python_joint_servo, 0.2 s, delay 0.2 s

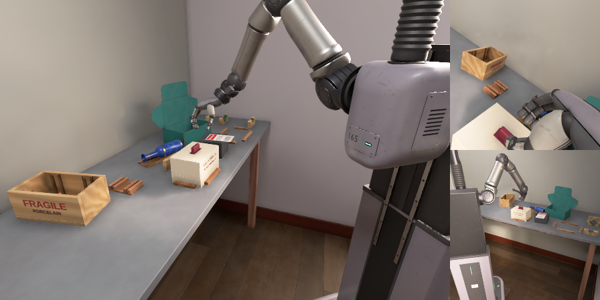R joints 154 21 -53 117 -82 43 79, 399 -430 194, 26 32 -91, 86 -50 7, 30, tips 12 18 104, 18 61 105, 3 61 105, -11 62 102. Torso joints 766. Base. Camera 560 419 468, -26 -88 -39, -96 28 0
arm.servo_j([2.684, 0.371, -0.929, 2.049, -1.433, 0.749, 1.379])
arm.gripper.move(0.030)
arm.move_thumb(0.012, 0.018, 0.104)
arm.move_index(0.018, 0.061, 0.105)
arm.move_middle(0.003, 0.061, 0.105)
arm.move_ring(-0.011, 0.062, 0.102)
torso.move(0.766)
base.move(0.000, 0.000, 0.000)

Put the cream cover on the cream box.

arm.servo_j([2.675, 0.244, -1.026, 2.129, -1.453, 0.872, 1.435])
arm.gripper.move(0.031)
arm.move_ring(-0.011, 0.061, 0.102)
